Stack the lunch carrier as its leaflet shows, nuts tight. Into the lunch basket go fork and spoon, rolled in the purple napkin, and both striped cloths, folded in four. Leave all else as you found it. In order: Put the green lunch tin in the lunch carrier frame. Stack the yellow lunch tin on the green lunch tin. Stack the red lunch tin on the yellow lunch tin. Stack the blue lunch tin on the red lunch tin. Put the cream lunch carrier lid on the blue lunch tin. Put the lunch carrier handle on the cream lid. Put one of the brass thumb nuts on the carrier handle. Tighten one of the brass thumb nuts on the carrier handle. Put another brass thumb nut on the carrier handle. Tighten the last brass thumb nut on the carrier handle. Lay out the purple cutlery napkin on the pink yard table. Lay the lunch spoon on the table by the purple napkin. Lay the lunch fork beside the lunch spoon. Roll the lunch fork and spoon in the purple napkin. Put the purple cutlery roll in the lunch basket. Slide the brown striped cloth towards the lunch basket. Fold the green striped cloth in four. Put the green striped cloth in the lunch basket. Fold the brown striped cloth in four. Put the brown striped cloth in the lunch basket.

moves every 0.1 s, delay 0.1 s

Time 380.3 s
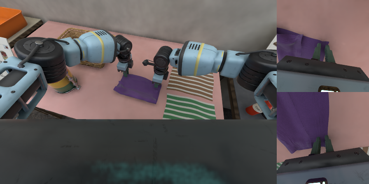C560 R528636342501600500531500595011e589557301 L482636362500600500530500595011e435553307 E500560

R501503499499500500497 L499503500500500500497
hold
R501504499500500500497 L499503500500500501497
hold
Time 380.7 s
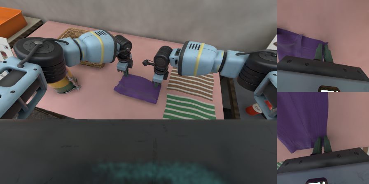C560 R528636342501600500530500595005e589557301 L482636362500600500530500595000e435553307 E500560

R500504499499500500500 L500503499500500500507
hold
R500500500500500500500 L500500501
hold
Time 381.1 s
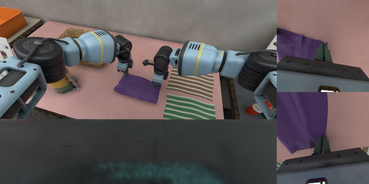C560 R528636342501600500530500595003e589557301 L482636361500600500530500595004e435553307 E500560

hold
hold
hold
R500501500500500500505
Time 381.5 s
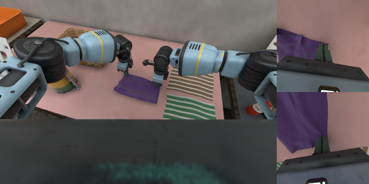C560 R528636342500600500530500595002e589557301 L482636362500600500530500595004e435552307 E500560

L500501500
hold
hold
R500501500500500500497 L500499499500500500505
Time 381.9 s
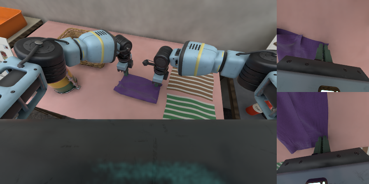C560 R528636342500600500530499595004e589557301 L482636362500600500530500595004e435553307 E500560

L499497499500500500518
L498496497
L498497495500500500510
L499500495
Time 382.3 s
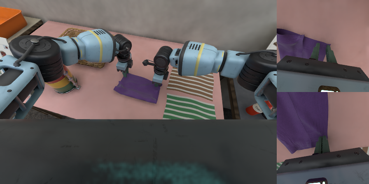C560 R528636342500600501530499595001e589557301 L482634361500600500530500595029e433551307 E500560

R500501500500500500504 L499502495
L499503496
L499504499
hold
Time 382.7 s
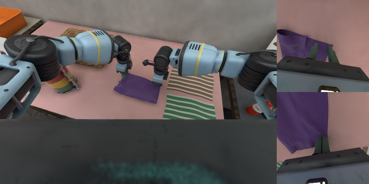C560 R528636342500600501531499595001e589557301 L481635359500600500530500595032e431551307 E500560

hold
hold
L500501500
L500502500
L500503500
L500504500
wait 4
L500503500500500500495
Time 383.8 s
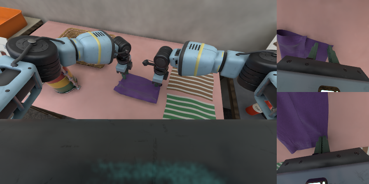C560 R528636342501600501531499595001e589557301 L481636359500600500530500595032e431552307 E500560

hold
hold
hold
L500503499499500500496
hold
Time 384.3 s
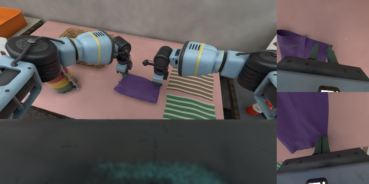C560 R528636342501600501531499595001e589557301 L481636359500600501530499595027e431552307 E500560

hold
hold
L499503500500500501496
hold
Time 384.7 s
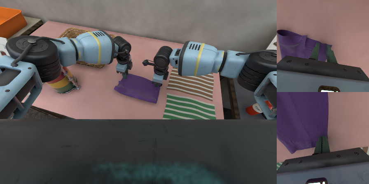C560 R528636342501600501531499595001e589557301 L481636359500600500530500595019e431552307 E500560

L499504499
hold
L499503499500500500495
hold
L499504500
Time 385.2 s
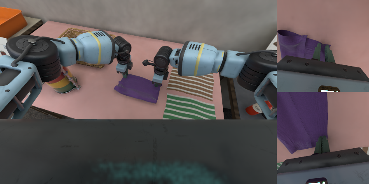C560 R528636342500600501531499595001e589557301 L481636359500600501530499595014e431551307 E500560

hold
L499503500499500500497
hold
hold
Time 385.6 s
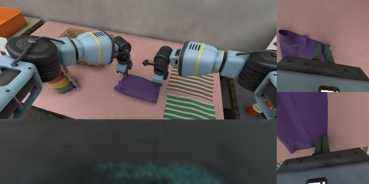C560 R528636342500600501530499595001e589557301 L481636359500600500530500595012e431552307 E500560

L499504499
L499504500500500501497
L499504500500500501505
hold
L499503499
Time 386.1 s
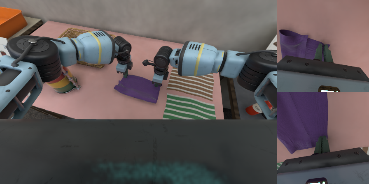C560 R528636342500600501531499595001e589557301 L482636359500600500530500595007e432552307 E500560

L499503499499500500505
hold
L499504500500500500500
hold
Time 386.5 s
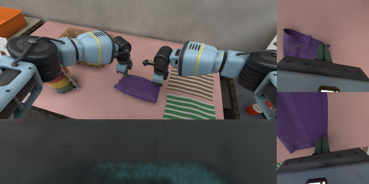C560 R528636342500600501531499595001e589557301 L482636359500600500530500595003e432552307 E500560

L499503500500500500504
hold
L499504500500500500504
hold
L499503500
hold
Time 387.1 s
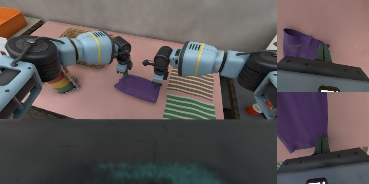C560 R528636342500600501531499595001e589557301 L482636359500600500531499595002e431552307 E500560

hold
L499504500
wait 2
R499497500 L499500499499500501500
R498492498499500500500 L498496497
R498487494 L498489494
R497484490 L497484491
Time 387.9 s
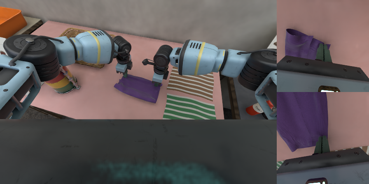C560 R527634341500600500531500595001e589557301 L481634358500600500531501595002e431551307 E500560

R495483486500499500500 L495483486
R495484482 L494484483
R494485478 L493485480
R493487475 L493486477
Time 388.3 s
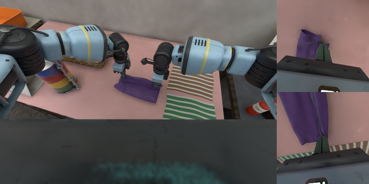C560 R525627334500600500530500595001e592553301 L479627351500600500531500595002e423545307 E500560

R492491473e503494500 L492491475
R491495472e501495500 L492495474
R491500472 L492500474
R492504473 L493504475
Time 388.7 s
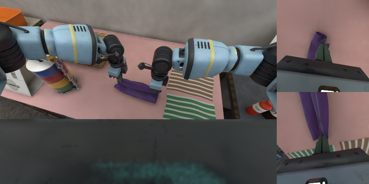C560 R521623323500600500530500595001e593551301 L476623341499600500531500595002e414540305 E500560

R493508476 L493509477
R494509479 L494510480
R495510482 L495510484
R496510486 L496509487
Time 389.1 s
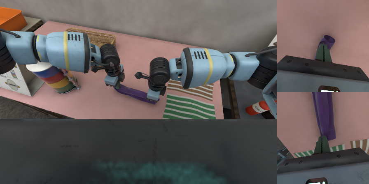C560 R518627312500600500530500595001e593554300 L473627331499600500531501595002e408540303 E500560

R497508490 L497508491
R497506494 L498506494
R498503497 L499503497
hold
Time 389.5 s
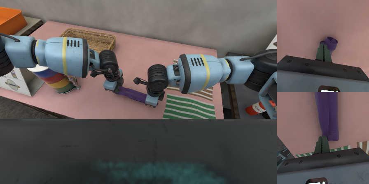C560 R517630309500600500530500595001e591556300 L471630327499600499531501595002e406541302 E500560

hold
R500503498 L499501498
R499506495500501500510 L498502496501499499510
R499505495500501500506 L498503496501499499506
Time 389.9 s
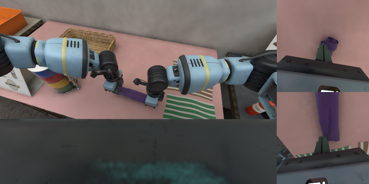C560 R516631308500600500530500595001e591557300 L471630327500600500530500595002e406542302 E500560

R499503496500500500509 L499502496500500500507e499498500
R499502497 L500502497e502497501
R500502498500500500503 L500501498500500500505
R499501497 L499501497
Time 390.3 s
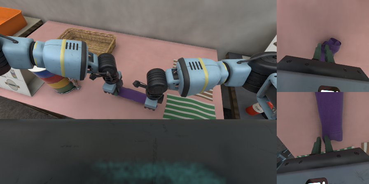C560 R516632306500600500530500595015e591558300 L471631325500600500530500595014e405541302 E500560

R499502495 L498502496
R498502494 L498502494
R498503493 L498503492
R497504491 L498504491
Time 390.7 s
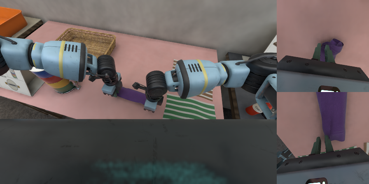C560 R515633304500600500531500595015e590559300 L470632323500600500530500595014e404541302 E500560

R497504490e497501501 L497504490
R497504490e497501501 L496504489
R496503490e497503501 L496504489
R496502488e497504500 L497503489
